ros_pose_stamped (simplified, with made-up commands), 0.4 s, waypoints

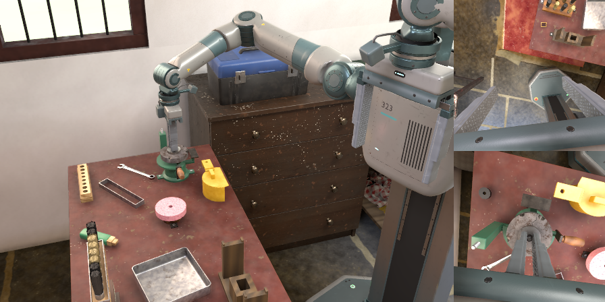R 413 -671 122, 0 0 -100, 30 95 0, 11. L 501 202 546, 0 0 -100, 0 -100 0, 128. Base. Camera 1123 571 972, -51 -68 -52, -79 61 -1
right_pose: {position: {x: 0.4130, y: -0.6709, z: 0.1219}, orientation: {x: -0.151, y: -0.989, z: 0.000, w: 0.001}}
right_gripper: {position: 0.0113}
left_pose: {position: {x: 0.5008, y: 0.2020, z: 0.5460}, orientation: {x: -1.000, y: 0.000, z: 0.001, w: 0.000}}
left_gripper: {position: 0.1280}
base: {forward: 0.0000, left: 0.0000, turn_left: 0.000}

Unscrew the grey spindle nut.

right_pose: {position: {x: 0.4130, y: -0.6716, z: 0.1209}, orientation: {x: 0.393, y: -0.920, z: 0.000, w: 0.001}}
right_gripper: {position: 0.0000}
left_pose: {position: {x: 0.5013, y: 0.2015, z: 0.5463}, orientation: {x: -1.000, y: 0.000, z: 0.001, w: 0.000}}
base: {forward: 0.0006, left: 0.0000, turn_left: 0.000}
